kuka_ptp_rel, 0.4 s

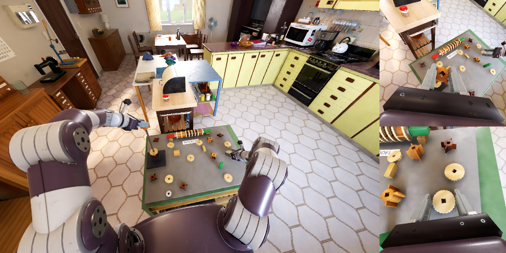R joints 44 58 45 56 -80 -38 -151, 511 -433 34, 69 18 -70, 25 -97 0, 57. L joints 9 11 30 83 -120 -43 -96, 572 133 392, 50 -52 -70, -72 -69 0, 31. Torso joints 756. Base. Camera 23 -17 875, 70 -14 -71, -19 -98 0

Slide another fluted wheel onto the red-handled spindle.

R: PTP_REL {A1 -0.16, A2 -2.51, A3 0.61, A4 1.74, A5 -0.03, A6 0.08, A7 0.22}
R: GRIP(49.6)
L: PTP_REL {A1 0.05, A2 0.30, A3 0.75, A4 -0.02, A5 0.98, A6 0.47, A7 -1.36}
L: GRIP(25.1)
